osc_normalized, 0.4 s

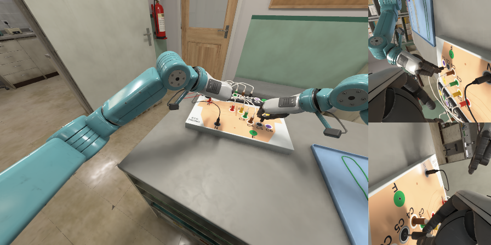R 566 -313 82, 49 -18 -85, 35 94 0, 0, tips 15 36 124, 16 58 125, 7 45 63. L 591 -128 162, 76 -32 -56, 39 92 1, 9, tips 15 -30 124, 15 -64 126, 6 -44 74. Base. Head 0 43. Camera 201 0 392, 73 0 -68, 0 -100 0

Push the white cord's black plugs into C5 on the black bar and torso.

[0.009, 0.000, -0.051, 0.022, 0.000, 0.000, 1.00, 0.000, 0.000, 0.000, 0.000, 0.000, 0.000, 0.000, 0.000, 0.000, 0.000, 0.000, 0.000, 0.000, 0.000, 0.000, 0.80, 0.000, 0.000, 0.000, 0.000, 0.000, 0.000, 0.000, 0.000, 0.000, 0.000, 0.000, 0.000, 0.000, 0.000]
